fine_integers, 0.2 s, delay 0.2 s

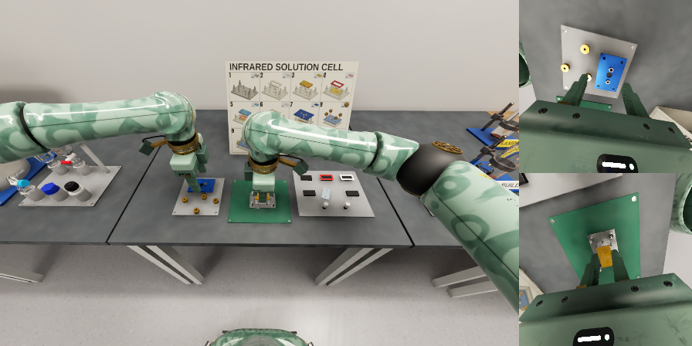R 481 -5 41, 0 1 -100, -100 0 0, 22. L 523 178 58, 1 -1 -100, 100 -1 1, 62. Base. Head 1 49. Camera 192 1 461, 66 1 -75, 1 -100 0
48072,-543,4116,-22140,22186,64,2239,52301,17806,5772,22259,22010,-9,6155,0,0,0,90,8510

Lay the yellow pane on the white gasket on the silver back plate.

48084,-635,3146,-22131,22188,59,1937,52300,17794,5778,22260,22009,-8,6155,23,17,4,94,8505
